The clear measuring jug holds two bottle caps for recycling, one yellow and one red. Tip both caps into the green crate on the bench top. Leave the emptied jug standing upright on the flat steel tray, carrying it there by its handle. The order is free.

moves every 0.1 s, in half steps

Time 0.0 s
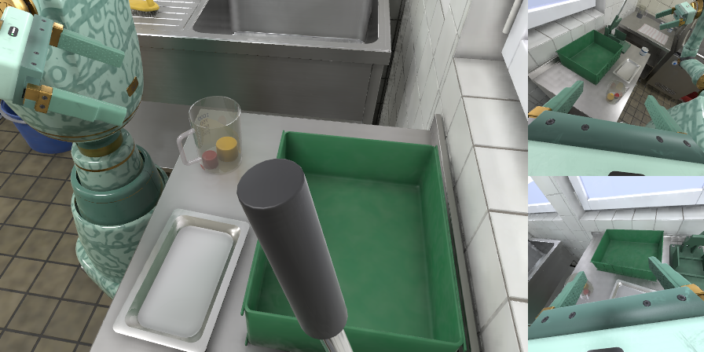C546 R458569357583552519523500403110e380606345 L477565477512555417402496483110e476586574

R499500501500500500460
R498508514500496500460
R496522531499490501460
R494542548499480501484
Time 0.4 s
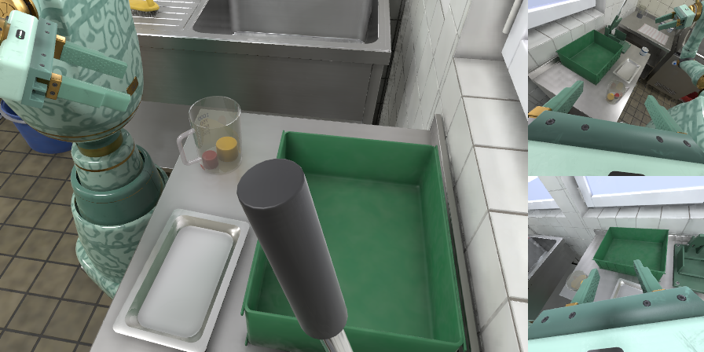C546 R457572361582552523527499404055e381608346 L477565477512555417402495483110e476586574

R491558557497470503500 L499498501
R490570561497462503500
R487580561499460504500
R486588563499460504500
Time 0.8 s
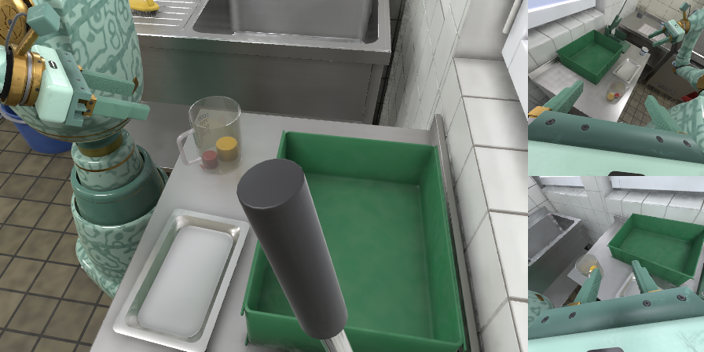C546 R456588374572555543552499414055e379619351 L477565477512555417402495483110e476586574

R486592563497460506500e482554538
R486596563496460504500
R486596560496460504500
R487596559497460506500
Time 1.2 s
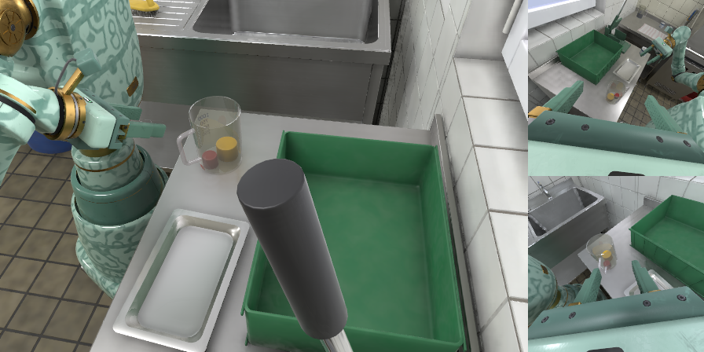C546 R453609387556558559574498433055e374629359 L477565477512555417402495483110e476586574

R487596559499460504500
R490592559497462503500e483516519
R491588557496462504500e495510512
R494578554496468504500e502506507
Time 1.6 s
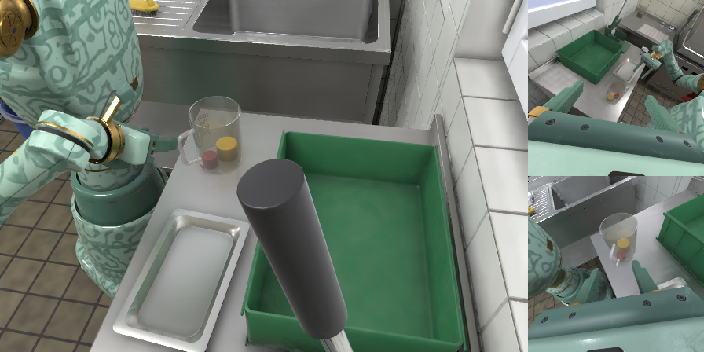C546 R452628399535561571590500456055e370632363 L477565477512555417402496483110e476586574

R497564548497478503500e503510508
R499544537499488501500
R502524521
R502510510
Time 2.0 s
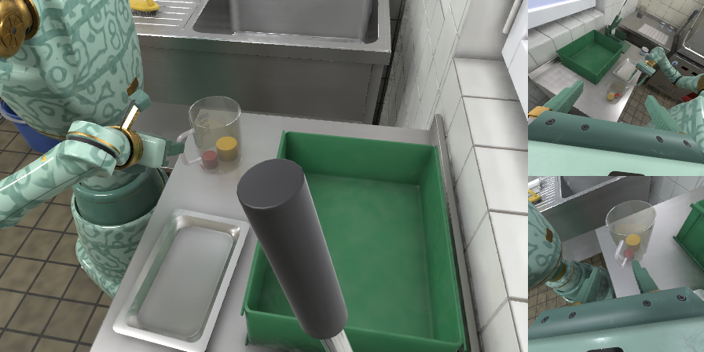C546 R452637406529562573593500463055e371634365 L477565477512555417402495483110e476586574

R500502503500500500500
hold
hold
R501502501
R505512513
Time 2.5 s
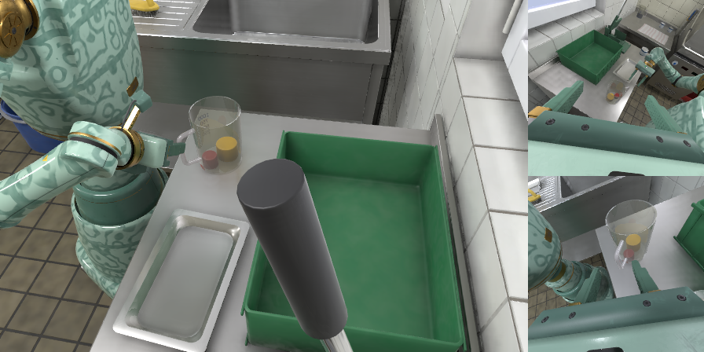C546 R452637407529562573593500463055e371635365 L477565477512555417402495483110e476586574

R511524526500502500500
R513536536
R516544539500502500500
R513542533
